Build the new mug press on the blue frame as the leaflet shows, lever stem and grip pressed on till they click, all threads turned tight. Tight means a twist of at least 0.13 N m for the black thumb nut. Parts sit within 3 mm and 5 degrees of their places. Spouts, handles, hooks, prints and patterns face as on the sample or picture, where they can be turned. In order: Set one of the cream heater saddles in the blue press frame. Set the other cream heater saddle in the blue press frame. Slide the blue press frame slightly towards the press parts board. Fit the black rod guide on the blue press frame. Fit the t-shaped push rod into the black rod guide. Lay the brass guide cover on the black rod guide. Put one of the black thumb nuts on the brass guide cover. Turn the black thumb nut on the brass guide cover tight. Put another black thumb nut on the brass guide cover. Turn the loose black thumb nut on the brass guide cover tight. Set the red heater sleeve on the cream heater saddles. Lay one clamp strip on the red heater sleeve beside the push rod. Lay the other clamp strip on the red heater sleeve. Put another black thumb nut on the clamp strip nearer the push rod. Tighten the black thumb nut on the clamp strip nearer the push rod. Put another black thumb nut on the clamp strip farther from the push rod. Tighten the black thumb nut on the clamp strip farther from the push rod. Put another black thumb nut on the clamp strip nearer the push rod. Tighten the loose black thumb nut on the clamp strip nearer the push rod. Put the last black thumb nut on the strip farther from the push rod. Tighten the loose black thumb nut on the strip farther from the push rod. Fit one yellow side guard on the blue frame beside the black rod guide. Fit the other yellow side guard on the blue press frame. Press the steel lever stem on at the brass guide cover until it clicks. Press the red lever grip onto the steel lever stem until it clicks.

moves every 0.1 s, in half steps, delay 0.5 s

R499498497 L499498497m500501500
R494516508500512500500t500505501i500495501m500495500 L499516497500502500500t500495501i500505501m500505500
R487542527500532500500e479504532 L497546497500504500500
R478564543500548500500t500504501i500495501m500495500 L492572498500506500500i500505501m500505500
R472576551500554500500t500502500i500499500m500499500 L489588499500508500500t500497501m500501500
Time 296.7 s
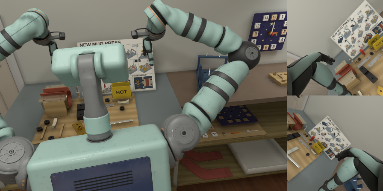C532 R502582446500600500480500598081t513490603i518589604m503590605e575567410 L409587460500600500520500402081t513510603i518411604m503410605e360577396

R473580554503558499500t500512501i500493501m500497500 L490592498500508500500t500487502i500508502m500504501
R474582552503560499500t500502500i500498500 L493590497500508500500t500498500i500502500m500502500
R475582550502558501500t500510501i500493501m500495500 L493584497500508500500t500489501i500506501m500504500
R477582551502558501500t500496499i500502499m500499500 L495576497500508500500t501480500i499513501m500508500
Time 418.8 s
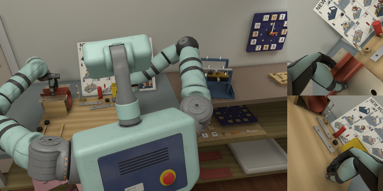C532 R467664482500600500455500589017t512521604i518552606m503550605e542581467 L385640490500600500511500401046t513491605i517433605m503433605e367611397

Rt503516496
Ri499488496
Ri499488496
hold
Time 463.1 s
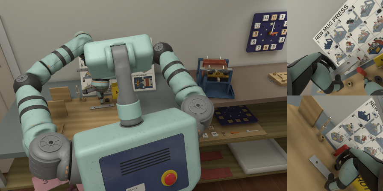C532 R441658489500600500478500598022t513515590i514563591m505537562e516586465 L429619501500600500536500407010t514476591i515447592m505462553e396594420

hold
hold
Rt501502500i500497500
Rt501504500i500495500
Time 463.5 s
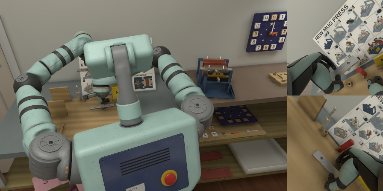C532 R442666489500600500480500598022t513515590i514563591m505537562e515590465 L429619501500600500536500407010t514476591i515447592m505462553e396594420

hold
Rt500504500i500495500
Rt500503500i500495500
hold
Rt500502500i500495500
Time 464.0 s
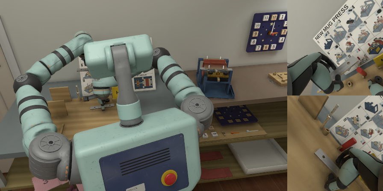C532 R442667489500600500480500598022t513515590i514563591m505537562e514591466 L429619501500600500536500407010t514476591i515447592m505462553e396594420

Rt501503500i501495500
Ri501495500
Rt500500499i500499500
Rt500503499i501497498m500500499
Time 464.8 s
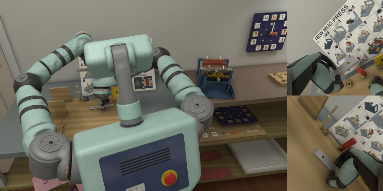C532 R442667489500600500480500598010t515522591i515552592m505537562e514591466 L429619501500600500536500407010t514476591i515447592m505462553e396594420

hold
Rm500500497 Lt501491496
R501494498
R503472499
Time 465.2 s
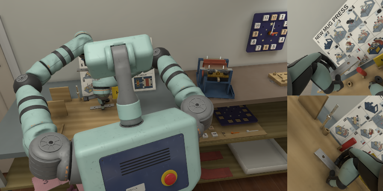C532 R442667489500600500480500598009t514523590i515553591m505537560e514591466 L429619501500600500536500407010t514476591i515447592m505462553e396594420

R506446501m500500498
R519424507501498503500
R535410516502496501500
R553412524500494500500m500501498
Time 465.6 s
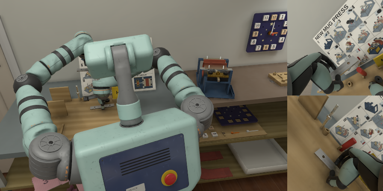C532 R442667489500600500480500598009t514523591i515553592m505537556e514591466 L429619501500600500536500407009t514476591i515447592m505462553e396594420

R565422532498492499500
R573432538498490499500
R578438540500490500500 L504498495
R582446542501490498500 L529504480500508500500
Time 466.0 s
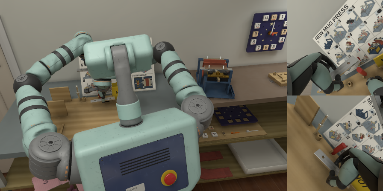C532 R444655490499600501479499598009t514523591i515553592m505537554e519585465 L429619501500600500536500407009t514476591i515447592m505462553e396594420

R584454543501490498500 L554512463500516500500e495504497
R579462539500490500500 L570516453500522500500e496502498
R568470534500492500500 L579518448500524500500
R539482520501496498500 L575518451500522500500
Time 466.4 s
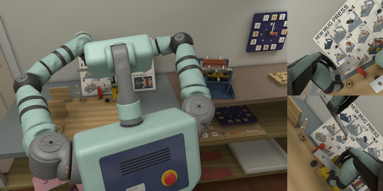C532 R459638498499600500473500596010t514523591i515553592m505538553e536576464 L429619501500600500536500407009t514476591i515447592m505462553e396594420

L563516459501520498500
L534508474
L509500489498504499500
hold
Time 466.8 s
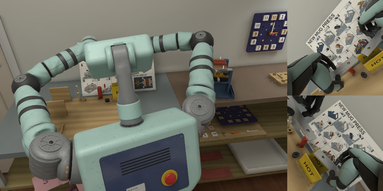C532 R477629507499600500465499594010t514523591i515553592m505538553e555574462 L442623493499600500524500403009t514476591i515447592m505462553e395594419

L499496497
hold
hold
hold
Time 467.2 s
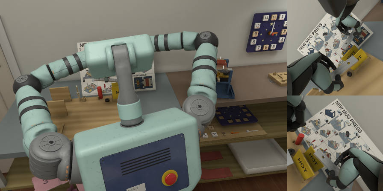C532 R480628509500600500464500593010t514523591i515553592m505538553e559575461 L453626486500600501513501401009t514476591i515447592m505462553e395595419

R497496497 L497496497
hold
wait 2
B499497499
B497488496
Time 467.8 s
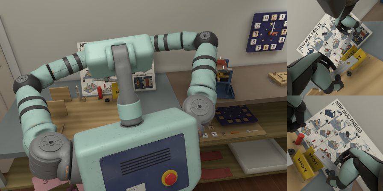C532 R480628509500600500464500593010t514523591i515553592m505538553e559574461 L453626486500600500512500401009t514476591i515447592m505462553e395594420

B493476493
B490464489
B487454485
B485447483
B483443482
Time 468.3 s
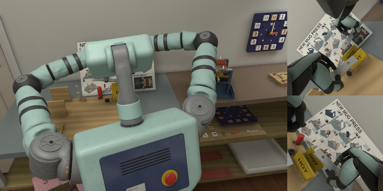C532 R480628509500600500464500593010t514523591i515553592m505538553e559574461 L453626486500600500512500401009t514476591i515447592m505462553e396594420

B483442481
B483443482
B485448483
B487455485
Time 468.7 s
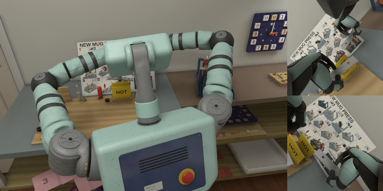C532 R501628511500600501467500595010t514523591i515553592m505538553e579574460 L473626489500600500509500400009t514476591i515447592m505462553e414594424

B490465488
B493476492
R491496496 B497488496
B502494499
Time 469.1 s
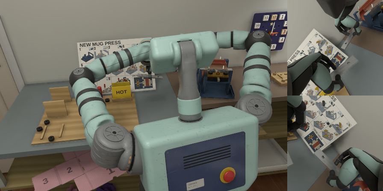C532 R537628512500600500473499596010t514523591i515553592m505538553e611574458 L508626492500600500503500400009t514476591i515447592m505462553e444594431

B508490497
B515480494
B522470491
L515500505 B528462488
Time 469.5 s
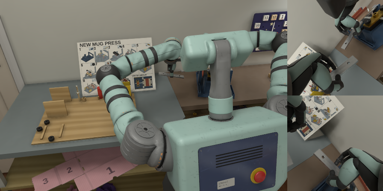C532 R561628512499600500476499597010t514523591i515553592m505538553e632574455 L531626493499600500500500400009t514476591i515447592m505462553e464595434

B532456486
B535452485
B536450484
B536450484
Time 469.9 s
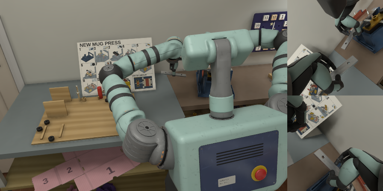C532 R564628515501600501478499597010t514523591i515553592m505538553e638574459 L534626497501600500498500400009t514476591i515447592m505462553e470595440

B536451485
B533455486
B529460487
B524467489
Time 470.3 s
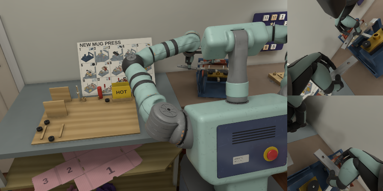C532 R588629534500600500482500598010t514523591i515553592m505538553e657574473 L557626517500600500494500400009t514476591i515447592m505462553e489595461

B518476492
B511486495
hold
hold
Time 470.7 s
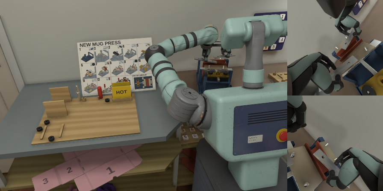C532 R615629553500600500486500599010t514523591i515553592m505538553e681574488 L583626537500600500490500401009t514476591i515447592m505462553e512594484

hold
hold
hold
R502498501 L509512480496498489500
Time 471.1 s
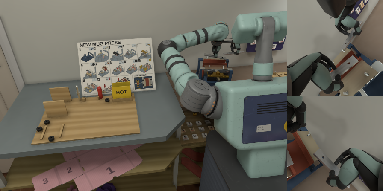C532 R629629562500600500489500599010t514523591i515553592m505538553e693574496 L597626547500600500487500401009t514476591i515447592m505462553e524594496

L510526459492498479500
L505536465493498481500
L502538481495500487500
L502522492497500492500
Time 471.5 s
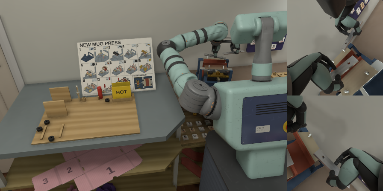C532 R628628561500600501489499599010t514523591i515553592m505538553e693574496 L596626546500600500487500401009t514476591i515447592m505462553e524594496

hold
L499498497
hold
Lt502491496
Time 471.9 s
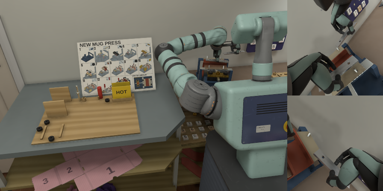C532 R628628561500600500489500599010t514523591i515553592m505538553e693574496 L598632541511599496488497401009t514476591i515447592m505462553e520598496

L497498497497500501500
L496500494
L496502494
L497502497
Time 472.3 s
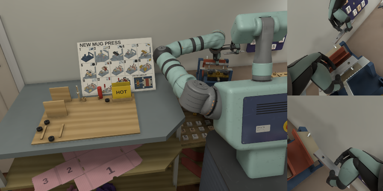C532 R629628561500600500489500599010t514523591i515553592m505538553e693574496 L599635540514599495488496401009t514476591i515447592m505462553e519601496

L499502497
L501504498
L501506498
L499508497
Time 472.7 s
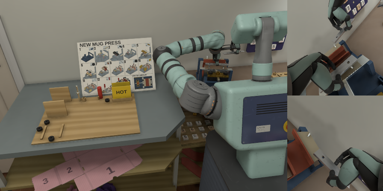C532 R628628561500600500489500599010t514523591i515553592m505538553e693574496 L598636540513599493488495401009t515476591i515447592m505462553e519601496

hold
L498508499
hold
hold
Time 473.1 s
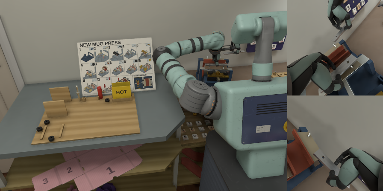C532 R628628561500600501489499599010t514523591i515553592m505538553e693574496 L598636540514599494488495401010t515476591i515447592m505462553e518602496

L501500498
L501494498
L501492498
L499490497
